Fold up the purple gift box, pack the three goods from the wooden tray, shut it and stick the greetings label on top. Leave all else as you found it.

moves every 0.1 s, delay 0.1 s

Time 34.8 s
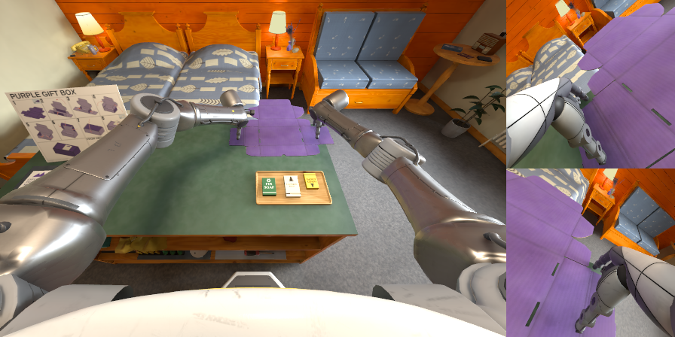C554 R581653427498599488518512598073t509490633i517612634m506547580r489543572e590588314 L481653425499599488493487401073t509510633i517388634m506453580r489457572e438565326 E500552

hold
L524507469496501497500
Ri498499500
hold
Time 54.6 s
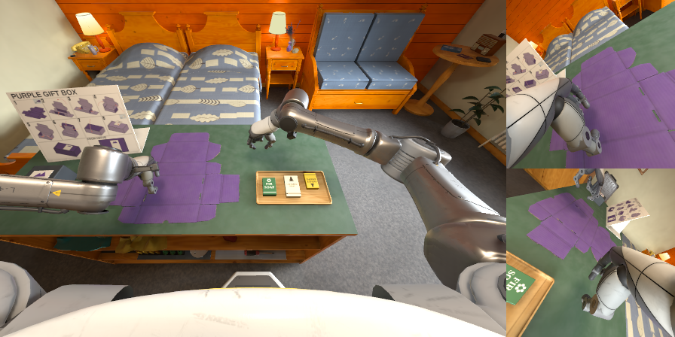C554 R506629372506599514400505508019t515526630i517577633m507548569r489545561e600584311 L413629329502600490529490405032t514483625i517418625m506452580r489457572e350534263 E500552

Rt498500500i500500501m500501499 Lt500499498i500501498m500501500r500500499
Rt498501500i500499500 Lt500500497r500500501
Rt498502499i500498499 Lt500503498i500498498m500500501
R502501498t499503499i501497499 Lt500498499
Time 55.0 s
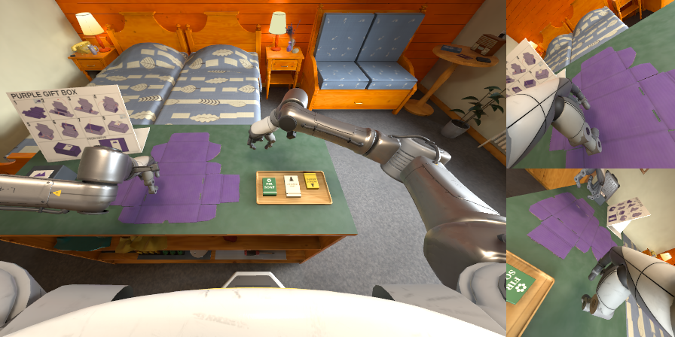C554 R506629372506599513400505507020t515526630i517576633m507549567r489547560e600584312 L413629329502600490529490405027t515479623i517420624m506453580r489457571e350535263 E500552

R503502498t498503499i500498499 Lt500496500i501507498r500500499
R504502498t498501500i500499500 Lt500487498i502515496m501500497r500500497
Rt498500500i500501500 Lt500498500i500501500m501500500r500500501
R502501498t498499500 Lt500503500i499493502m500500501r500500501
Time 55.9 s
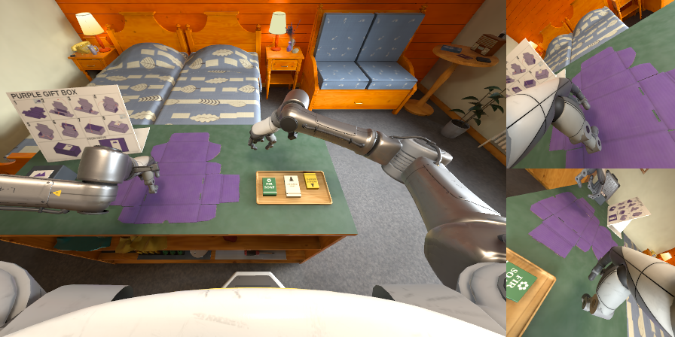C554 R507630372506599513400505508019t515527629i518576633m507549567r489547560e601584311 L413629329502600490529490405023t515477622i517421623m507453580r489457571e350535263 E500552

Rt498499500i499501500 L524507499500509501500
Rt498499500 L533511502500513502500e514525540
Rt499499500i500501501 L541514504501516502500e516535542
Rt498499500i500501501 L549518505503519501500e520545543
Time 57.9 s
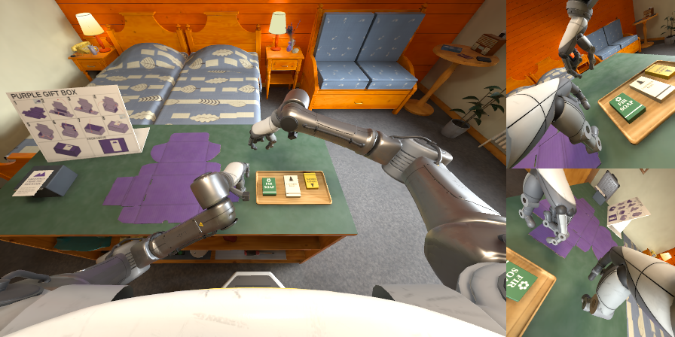C554 R506629372506599513400505508019t515527629i518576633m507549567r489547560e600584311 L491639335523596513483517403023t515477622i517421623m507453580r489457571e409638259 E500552

Rt498500500i500500501 Le510501504
Rt498499500i500501500 L500503498500499501500
Rt498499500 L500502498
Rt498500500
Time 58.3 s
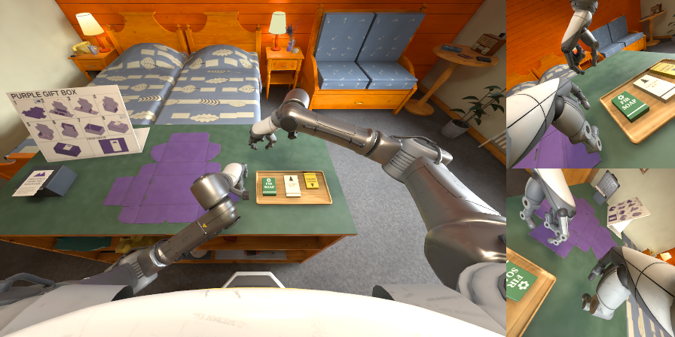C554 R506629372506599513400505508018t515527629i518575633m507549567r489547560e600584311 L490640335523596512487516402023t515477622i517421623m507453580r489457571e413641255 E500552

Rt498500500
Rt498499501i500501501
Rt498499501i500502501
Rt498499500 L501502497
Rt499501500i500499500
Rt499502499i500498499 L501502497
Rt499502499
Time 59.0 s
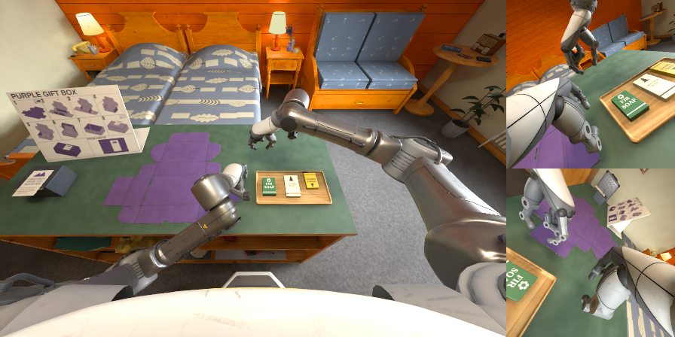C554 R506630372506599513400505508021t515526630i518577633m507549567r489547560e600584311 L490641334523597512487515402023t515477622i517421623m507453580r489457571e413641255 E500552

Rt499502499
Rt498500500
Rt498499500i500501500 B498505500
Rt498499500 B495514500
Rt498499500i500502501 B492525500
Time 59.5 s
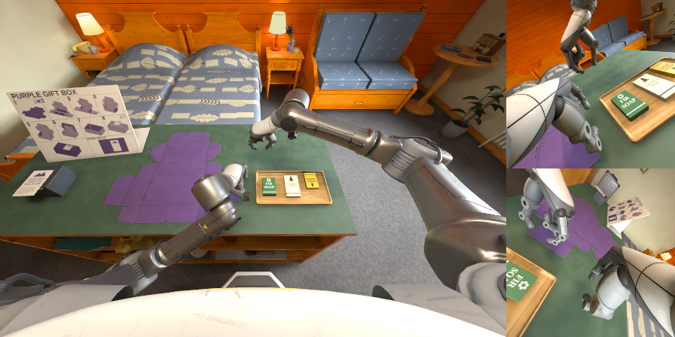C554 R506630372506599513400505508018t515527629i518575632m507549567r489547560e600584311 L490641334523597512487515402023t515477622i517421623m507453580r489457571e413641254 E500552

Rt498499501 B488535501
Rt498499500 B485544501
Rt499500500 B482552501
Rt499502499i500498499 B480558501
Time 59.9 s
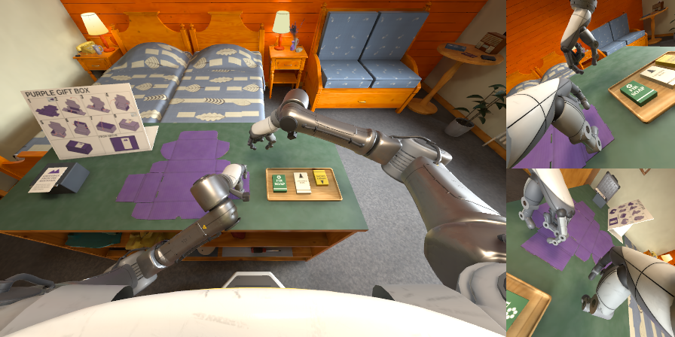C554 R506630372506599513400505507021t515526630i518577633m507549567r489547560e599584311 L489641334523597512487515402023t515477622i517421623m507453580r489457571e412641254 E500552

Rt499502499 B478563502
Rt499502500 B478565502
Rt498500500 B478566501
Rt498499500i500501500 B478564501
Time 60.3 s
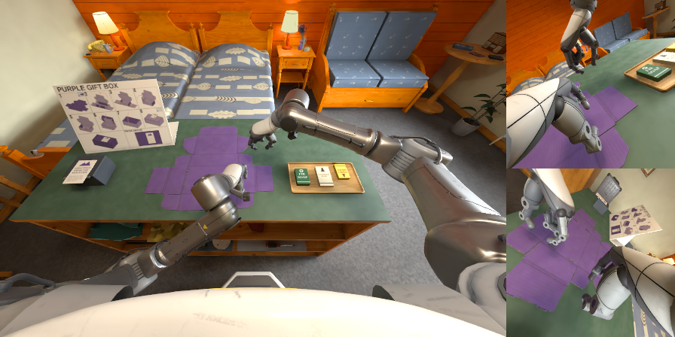C554 R506629372506599513400505507018t515527629i518576632m507549567r489547560e600584311 L490641334523597512487515402023t515477622i517421623m507453580r489457571e413641254 E500552

Rt498499500i500501501 B479561501
Rt498499500i500502501 B481556502
Rt498499500 B483549502
Rt498500500i500499500 B486540501
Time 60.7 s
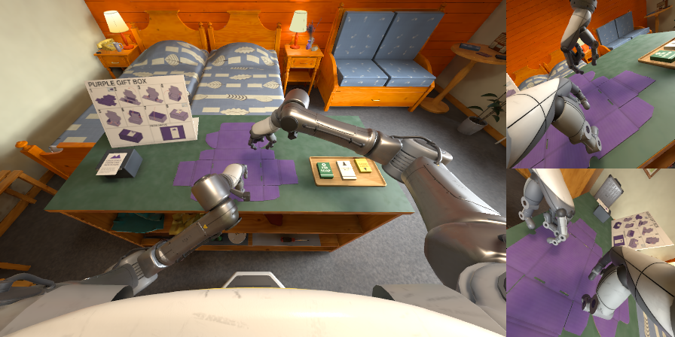C554 R507629372507599513400506508020t515526629i518577633m507549567r489547560e601584312 L490641335523597512487516402023t515477622i517421623m507453580r489457571e414641255 E500552

Rt499501500 B489531501
Rt499502500i500498500 B490520501
Rt499502499i500498499 B493510501
Rt498502499
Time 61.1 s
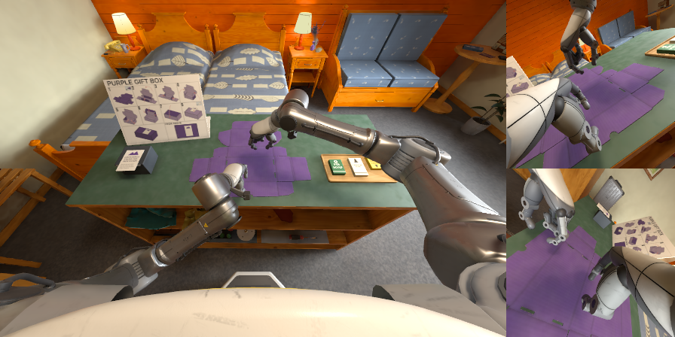C553 R507630374507599514400506508019t515526630i518576633m507549567r489547560e600585314 L490641337523597513487516402023t515477622i517421623m507453580r489457571e414641258 E500552

Rt498502499
Rt498500500
Rt498499500i500501500
Rt498499501i500502501
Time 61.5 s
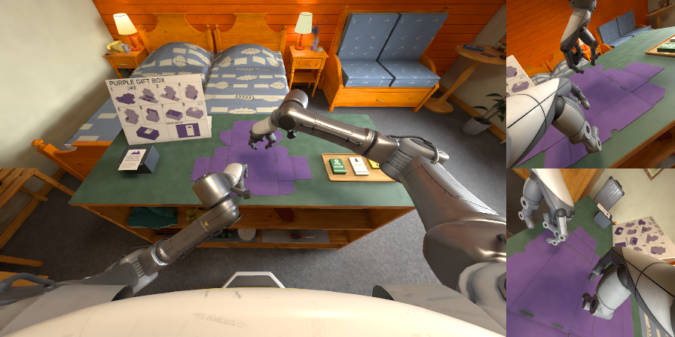C553 R506630375506599513400505508017t515528629i518574632m507549567r489547560e598585315 L490642337522597512487515402023t515477622i517421623m507453580r489457571e412641259 E500552

Rt498499501
Rt498499500i500502500
Rt498500500i500501500
Rt499501500i500499500
Rt499500500i500499500
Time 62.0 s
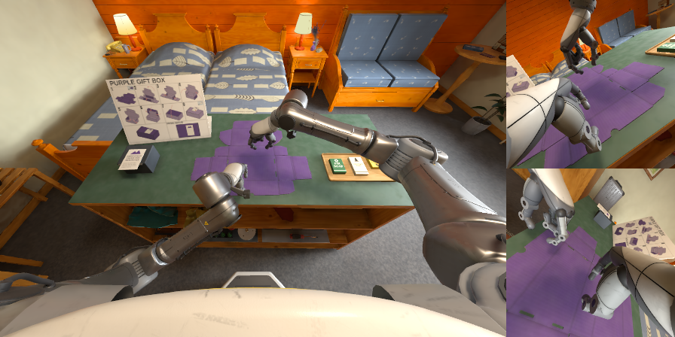C553 R506630376506599513400505508020t515526630i518576633m507549567r489547560e598585316 L490642338523597512487515402023t515477622i517421623m507453580r489457571e413641259 E500552

R499500498t498499501i500502501m500500501r500499501
Rt496486505i499515504m500499505r500498504
Rt495471505i499529503m500498508r500497508
Rt495470501i499529499m500497509r500500507
Rt497481498m500500508r500499506
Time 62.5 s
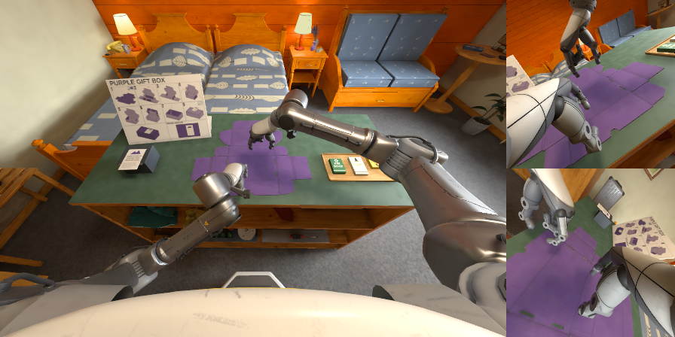C553 R506630376506599513400505508053t511504636i516600637m507547574r489544566e598585316 L490642338523597512487515402023t515477622i517421623m507453580r489457571e413641259 E500552

Rt499491498i500508498r500499504
Rm500501502
hold
hold
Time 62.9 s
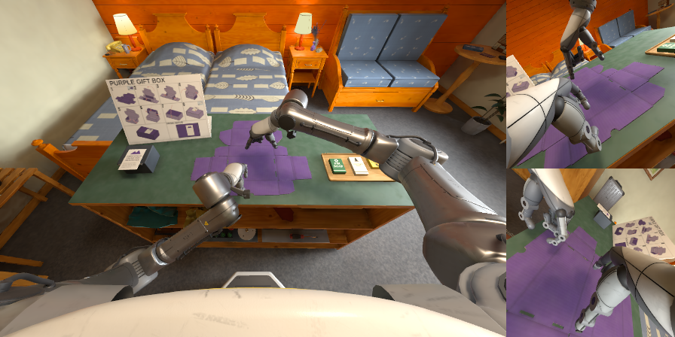C553 R506630375506599513400505508073t509490633i516613634m507547580r489543571e598585315 L490642338523597512487515402023t515477622i517421623m507453580r489457571e413641259 E500552

R499511497t501504501i500497501
R499521496t501508500i500493501
R499525496500499500500t502510500i500491501
R499521497t502510500i500490500
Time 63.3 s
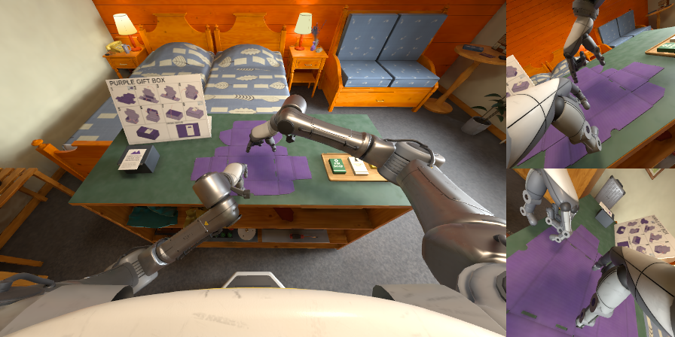C553 R506636375506599513400505507063t510497634i516606636m507547580r489543571e598587315 L490642338523597512487515402023t515477622i517421623m507453580r489457571e413641259 E500552

R499513497t502510499i500491500
Rt501506500i500490497
Rt501505498i500495499
Ri500497499
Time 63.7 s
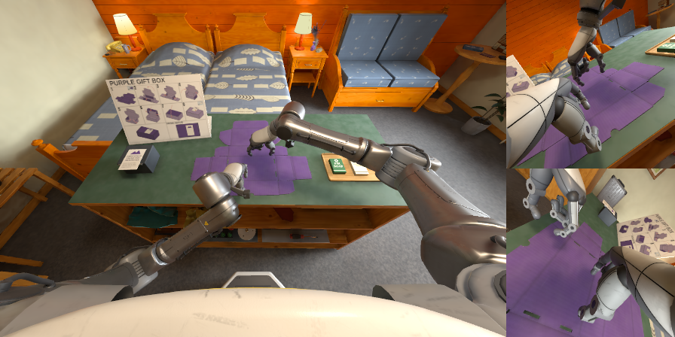C553 R506640375506599513400505507046t512508633i516593634m507547580r489543571e598590313 L490642338523597512487515402023t515477622i517421623m507453580r489457571e413641259 E500552

Rt500507499i500494500m500500499r500500499
Rt500500499i500499499m500499500r499500500
R497500499t500503500i500498500m500500499r500500499
R496500499t500508499i500493499m500500497r500500498
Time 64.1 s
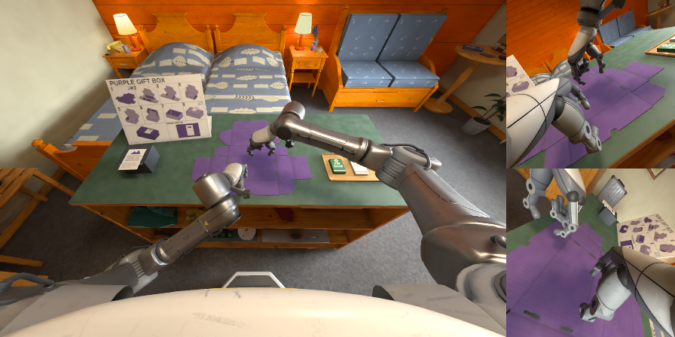C553 R506640375506599513400505507040t512512632i516590633m507547580r489543571e598590313 L490642338523597512487515402023t515477622i517421623m507453580r489457571e413641259 E500552

Rt500499500i500501500m500500501r501500500
Rt499502500i500498500m500500501
Rt500505499i501495499m500500497r500501497
Rt500509499i501491499m500500496r500500497
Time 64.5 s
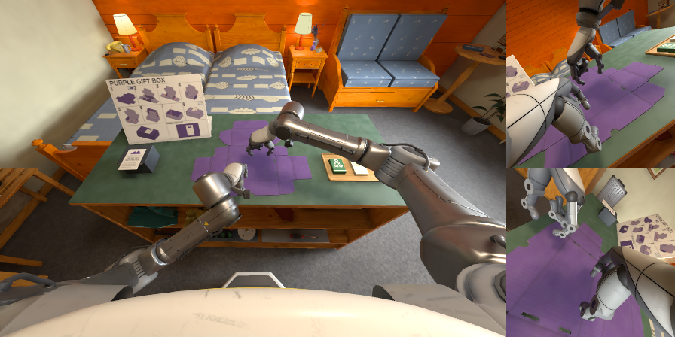C553 R505640375506599513400505507035t513515632i516587633m507547579r490543570e597590314 L490642338523597512487515402023t515477622i517421623m507453580r489457571e413641259 E500552

Rt500506499m500500497r500500497e491505502
Rt498490500i499510500m500500503r500499503e485519497
Rm500500504r500500504e479531492
Rm500500504e474536490
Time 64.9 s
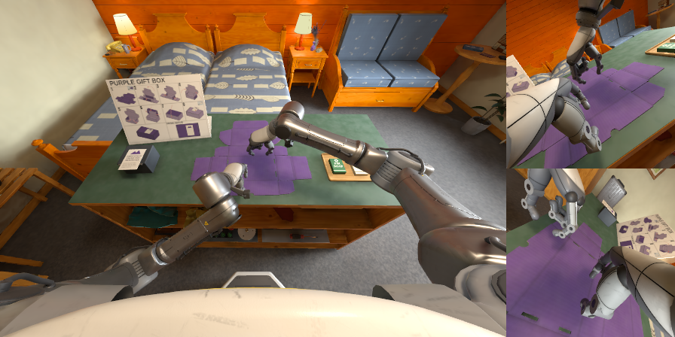C553 R505640375506599513400505507034t513516631i517586633m507547578r490543569e596594312 L490642338523597512487515402023t515477622i517421623m507453580r489457571e413641259 E500552

Ri500502499e470535490
Re467532490
Re472522494 L499500499
hold
